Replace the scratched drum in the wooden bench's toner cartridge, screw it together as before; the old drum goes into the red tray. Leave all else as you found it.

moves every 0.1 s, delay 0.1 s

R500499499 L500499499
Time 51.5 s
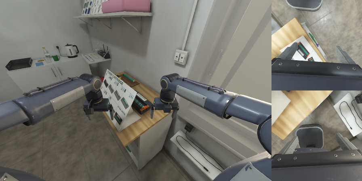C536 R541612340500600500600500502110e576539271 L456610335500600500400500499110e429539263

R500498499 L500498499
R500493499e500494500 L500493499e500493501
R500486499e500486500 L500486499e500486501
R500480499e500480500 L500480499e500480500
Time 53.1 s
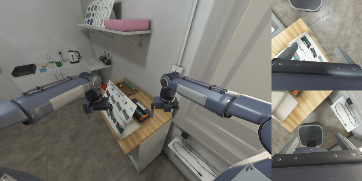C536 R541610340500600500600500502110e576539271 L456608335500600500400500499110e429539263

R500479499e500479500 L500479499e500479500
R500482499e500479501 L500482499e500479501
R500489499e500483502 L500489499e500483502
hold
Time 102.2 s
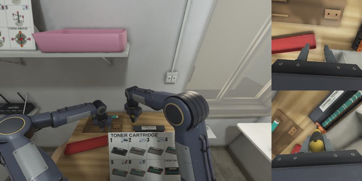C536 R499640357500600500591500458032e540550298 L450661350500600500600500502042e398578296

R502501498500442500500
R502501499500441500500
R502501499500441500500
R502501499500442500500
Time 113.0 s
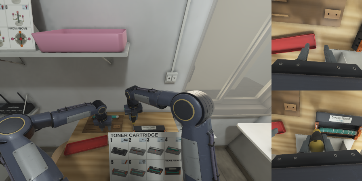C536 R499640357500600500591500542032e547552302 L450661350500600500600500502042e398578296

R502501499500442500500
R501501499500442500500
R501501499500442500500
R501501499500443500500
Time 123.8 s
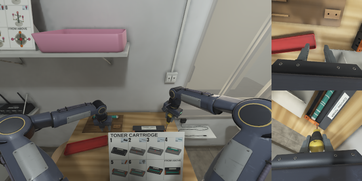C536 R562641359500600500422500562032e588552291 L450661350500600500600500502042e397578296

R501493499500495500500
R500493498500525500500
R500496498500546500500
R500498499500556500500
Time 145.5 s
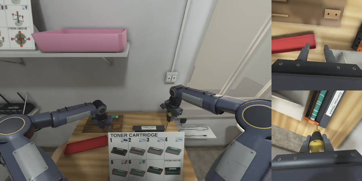C536 R562638359500600500470500595032e587551290 L450661349500600500600500502042e397577296

R500499499500557500500
R500499499500557500500
R500499499500558500500
R500499499500557500500
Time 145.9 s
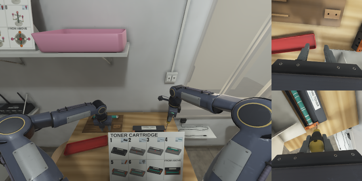C536 R562638359500600500552500585032e583549289 L450661350500600500600500502042e397578296

R500499499500557500500
R500499499500558500500
R500499499500558500500e494498501
R501499499500556500500
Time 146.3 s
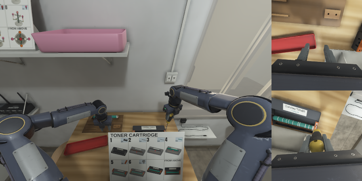C536 R562638359500600500600500506032e579547289 L450661350500600500600500502042e397578296

R501500499500557500500
R500499499500558500500
R500499499500557500500
R500499499501558500500
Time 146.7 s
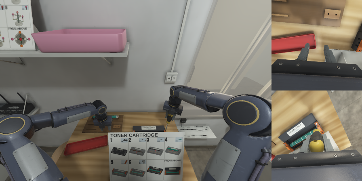C536 R562638359500600499578500437032e575546289 L450661349500600500600500502042e397578296

R500499499500558500500
R500499498500557500500
R500499499500558500500
R500499499500557500500
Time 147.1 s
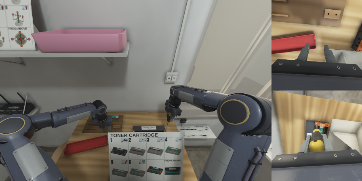C536 R562638358500600500502500400032e570545289 L450661349500600500600500502042e397578296

R500500499500554500500
R500501499500537499500
R500502499500518499500
R501504499500501500500
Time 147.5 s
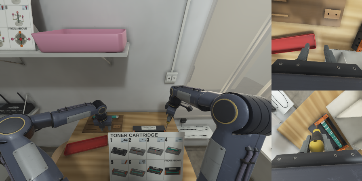C536 R562639359500600500441500419032e566544289 L450661350500600500600500502042e397578296

R501505499500486500500
R501503499500467500500
R500501498500451500500
R501501498500444500500
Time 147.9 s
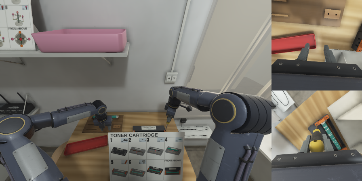C536 R562640359500600500469500405032e569545289 L450661350500600500600500502042e397578296

R501501498500443500500
R501501499499443500500
R501501499499443500500
R501501499499442500500
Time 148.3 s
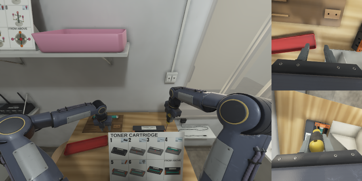C536 R562640359500600500551500414032e574546290 L450661350500600500600500502042e397578296

R501501498500441500500
R500501498500442500500
R500501498500442500500
R500501499499443500500
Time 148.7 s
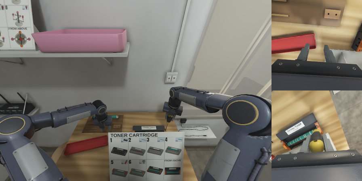C536 R562640359500600501599500483032e578547289 L450661350500600500600500502042e397578296

R501501499499442500500e513507503
R501501498500441500500
R501501498500441500500
R500501499500442500500
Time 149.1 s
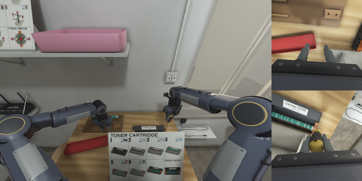C536 R562640359500600501578500563032e583549290 L450661350500600500600500502042e397578296

R500501499499441499500
R501501499500442500500
R501501498500443500500
R501501498500442500500
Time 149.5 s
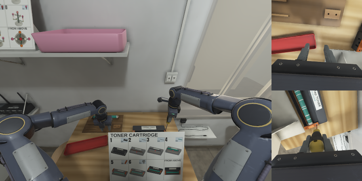C536 R562640359500600500504500600032e587551290 L450661350500600500600500502042e397578296

R501501499500441500500
R501501499500442500500
R500501499500446500500
R500501499500465500500
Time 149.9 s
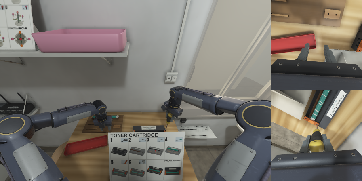C536 R562640359500600500427500569032e591554291 L450661350500600500600500502042e397578296

R501501499500487500500
hold
hold
R500496498500503500500 L507501499500500500484
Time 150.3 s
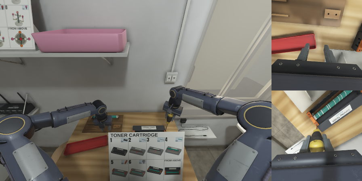C536 R562640359500600500415500552032e592554291 L450661350500600500600500502042e397578296

R500493498500509500500 L517502499
R500493499500527500500 L529504499
R500496499500547500500e495497500 L540506499
R501499499500555499500 L547507499
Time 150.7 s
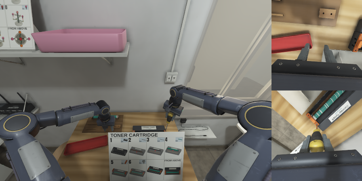C536 R562638359500600500441500581032e590553290 L461663350500600500600500502026e403579304

R500499499500557500500 L552507498
R499499499500558500500 L553507498e533512530
R500499499500557500500 L552507498e534513528
R500499499500557500500 L549507498e536512525
